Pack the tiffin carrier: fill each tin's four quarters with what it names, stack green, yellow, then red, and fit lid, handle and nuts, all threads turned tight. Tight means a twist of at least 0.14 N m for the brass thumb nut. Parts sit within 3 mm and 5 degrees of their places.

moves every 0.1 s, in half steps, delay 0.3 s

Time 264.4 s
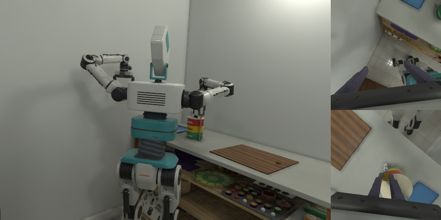C509 R577583717500600500407500537025e606525649 L423549702500600500597500476128e372494648

R500504500500608500500
R500504500500612500500e499488498
R500504500500612500500
R500504498500612500500
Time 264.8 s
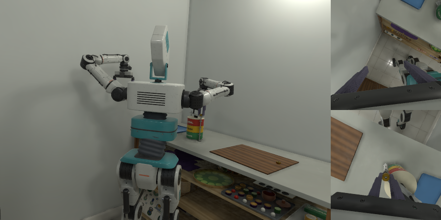C509 R577583717500600500425500567025e606525649 L423549702500600500597500476128e372494648

R500504498500612500500
R500504498500612500500
R500504498500612500500
R500504498500612500500e499488498
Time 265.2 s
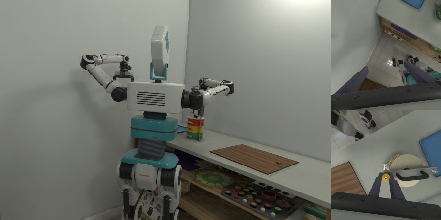C509 R577583718500600500500500600025e606523648 L423550702500600500597500476128e372494648

R500504498498612500500
R500504498498612500500
R500504498500612500500
R500504498500612500500
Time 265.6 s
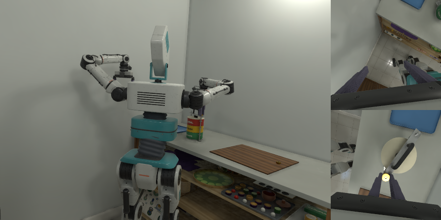C509 R577583718500600500575500566025e605522648 L423549703500600500597500476128e372494648

R500504498498612500500e497488497
R500504498500612500500
R500504498500612500500
R500504498498610500500
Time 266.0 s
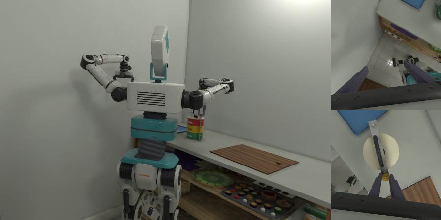C509 R577583718500600500599500487025e605520647 L423549702500600500597500476128e372494648

R499504498500610500500e496488499
R499504498500612500500
R499504498500612502500
R498506500500604502511e494486501
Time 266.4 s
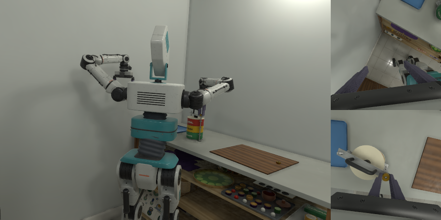C509 R577583718501600500556500417025e604518647 L423549702500600500597500476128e372494648

R498504500500564500500
R500504500500522500500
hold
R500504500
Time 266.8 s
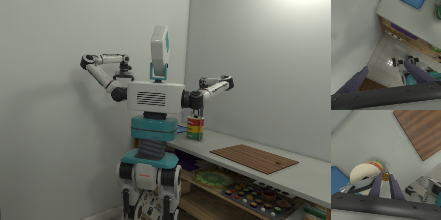C509 R577583718500600500477500403025e603515647 L423549702500600500597500476128e372494648

hold
hold
hold
R500496500500452500500
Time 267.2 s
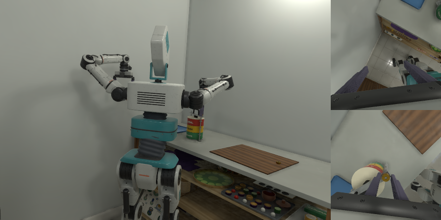C509 R577584718500600500468500405036e603514647 L423549702500600500597500476128e372494648

R500494500500404500500
R500496500500390500500
R500500498500390500500
R500500500500388500500
R500500500500388500500
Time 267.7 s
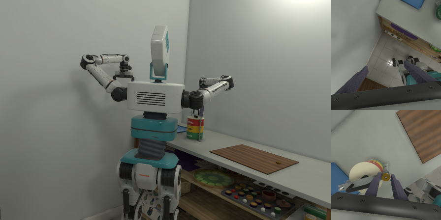C509 R577583718500600500503500400036e604515647 L423549702500600500597500476128e372494648

R500500500500390500500e501506502
R500500500500388500500
R500500500500388500500
R500500500500390500500
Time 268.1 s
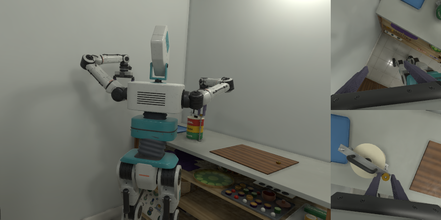C509 R577583717500600500570500429036e605519647 L423549702500600500597500476128e372494648

R500500500500388500500
R500500500500388500500e500504500
R500500500500388500500
R500500500500388500500
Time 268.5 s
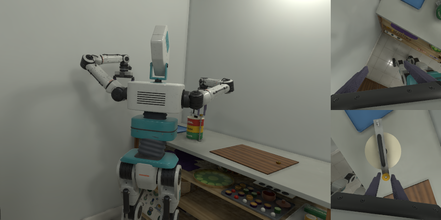C509 R577583717500600500599500517036e605521648 L423549702500600500597500476128e372494648

R500500500500390500500
R500500500500390500500
R500500500500388500500
R500500500500388500500e500500502
